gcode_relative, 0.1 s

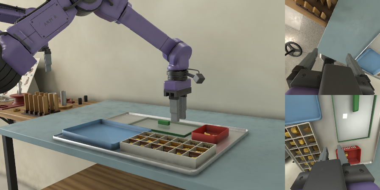R 457 -603 82, 0 -1 -100, 95 -32 0, 31. L 586 38 230, 0 0 -100, 0 -100 0, 94. Base. Camera -494 -815 327, 93 33 -17, 33 -94 -3

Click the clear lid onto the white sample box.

T1 G91 G1 X18.0 Y11.8 Z-0.2 A0.1 B-0.1 C-0.2 S31.0
